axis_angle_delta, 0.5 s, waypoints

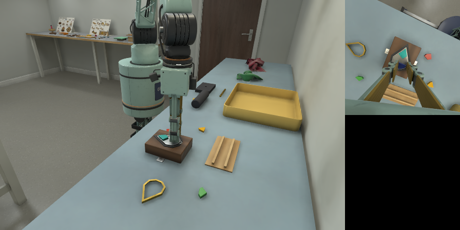R 506 -567 70, 0 0 -100, -27 96 0, 32. Camera 759 -1137 462, -38 81 -46, 90 43 2

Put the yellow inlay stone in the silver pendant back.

position: 1.2 3.9 2.4; rotation: 0.01 -0.02 1.00 5.1; gripper: 4.3
